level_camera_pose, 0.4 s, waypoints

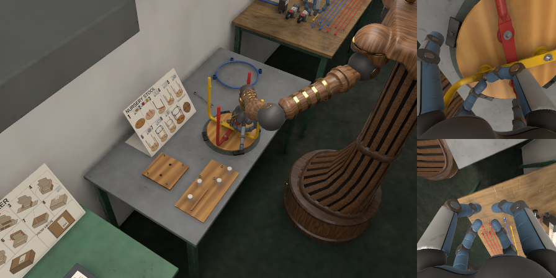R 655 1190 2082, 0 100 0, 13 0 99, 40, tips 0 -30 179, 30 0 179, 0 30 179, -29 0 178. L 201 1520 1387, 1 100 0, -99 1 13, 6, tips 0 13 163, 121 0 174, -1 -13 163, -121 0 174. Base. Camera 1579, 1 75 66, 100 -1 0
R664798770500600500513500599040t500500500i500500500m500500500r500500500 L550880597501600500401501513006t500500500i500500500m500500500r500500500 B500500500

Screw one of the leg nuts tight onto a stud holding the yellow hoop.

L550880597501600500401501513015t500505500i501500500m500496500
